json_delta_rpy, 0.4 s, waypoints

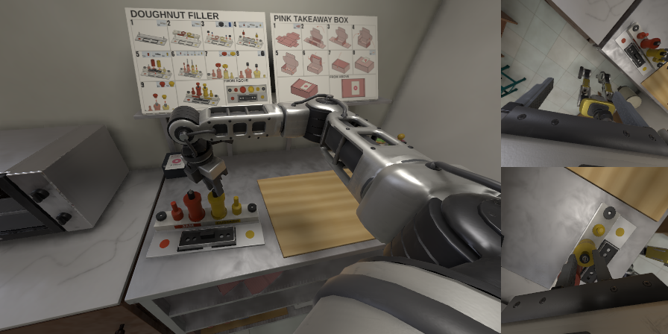R 452 -187 155, 5 -20 -98, -97 -25 0, 30. L 330 200 468, 0 0 -100, 0 -100 0, 110. Base. Head -38 36. Camera 110 -53 489, 64 -49 -59, -61 -79 0

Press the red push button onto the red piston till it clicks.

{"right": {"position": {"x": -31.9, "y": -38.4, "z": 33.8}, "rotation": {"roll": 1.8, "pitch": 0.6, "yaw": 0.0}}, "left": {"position": {"x": -0.3, "y": 0.1, "z": 0.0}}, "head": {"pan": 0.1, "tilt": -0.1}}
